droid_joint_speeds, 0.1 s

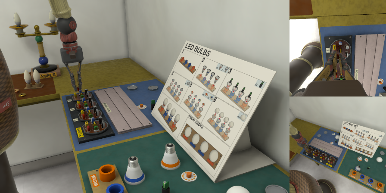R joints -61 31 47 88 -1 13 -55, 266 430 860, 1 1 -100, 89 46 1, 7. Torso joints 404. Base. Camera 735 -705 1286, -13 91 -39, 99 11 -6

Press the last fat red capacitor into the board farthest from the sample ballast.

[-0.03, 0.12, 0.04, -0.07, 0.01, -0.09, 0.03, 1.00, 0.000, 0.000, 0.000, 0.00]
